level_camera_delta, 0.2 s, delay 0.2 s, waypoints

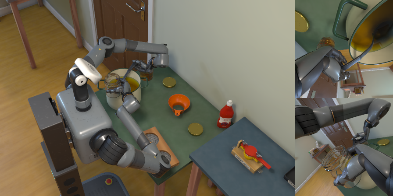R -173 1409 1325, -81 36 46, 50 2 87, 84, tips 17 -3 124, 28 98 125, 6 98 126, -17 96 122. L -58 1460 1562, -88 5 46, -17 -96 -22, 30, tips 17 -24 124, 26 -70 125, 6 -70 125, -15 -71 121. Base. Camera 1644, 1 75 66, 100 -1 0

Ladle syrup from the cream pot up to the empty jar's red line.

R500499499500500500485t504542499i500476503m500490500r498495501 L500500500500500500488t500493500i499506500m500504500r500505500
